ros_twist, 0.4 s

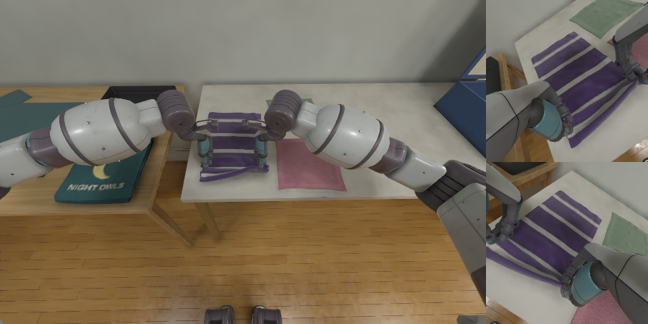R 583 -67 70, -43 4 -90, 90 7 -43, 1, tips 23 49 151, 30 70 154, 6 70 153. L 585 139 71, -42 -4 -91, -91 6 41, 0, tips 21 -50 153, 30 -68 154, 6 -67 154. Base. Head 0 54. Camera 192 0 624, 58 0 -81, 0 -100 0

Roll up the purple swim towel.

right_twist: {linear: {x: 0.006, y: 0.000, z: 0.006}, angular: {x: 0.00, y: 0.13, z: 0.00}}
right_gripper: {position: 0.000}
right_thumb: {thumb_x: 0.000, thumb_y: 0.000, thumb_z: 0.000}
right_index: {index_x: 0.000, index_y: 0.000, index_z: 0.000}
right_middle: {middle_x: 0.000, middle_y: 0.000, middle_z: 0.000}
left_twist: {linear: {x: 0.007, y: -0.001, z: 0.005}, angular: {x: -0.01, y: 0.13, z: 0.00}}
left_gripper: {position: 0.000}
left_thumb: {thumb_x: 0.005, thumb_y: -0.040, thumb_z: -0.015}
left_index: {index_x: -0.002, index_y: 0.022, index_z: -0.011}
left_middle: {middle_x: 0.000, middle_y: 0.007, middle_z: -0.005}
cmd_vel: {linear: {x: 0.000, y: 0.000}, angular: {z: 0.000}}
head: {pan: 0.00, tilt: 0.00}
